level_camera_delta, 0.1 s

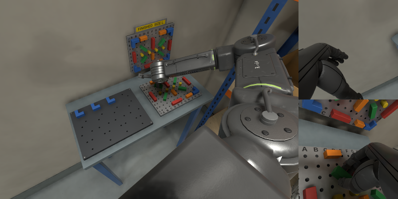R 50 550 509, 0 100 -1, 24 1 97, 10, tips 13 27 104, 20 49 106, 6 50 105, -9 36 47, -18 35 42. L -426 272 107, 0 100 0, 62 0 -78, 81, tips 13 10 103, 18 -89 104, 3 -90 105, -11 -90 102, -24 -88 86. Base. Head -38 53. Camera 1480, 0 80 60, 100 0 0

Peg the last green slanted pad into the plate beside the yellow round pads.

R502507500500501500490t503518493i498489496m499492496r500499500l500500500 L500500500500500500500 B500500500
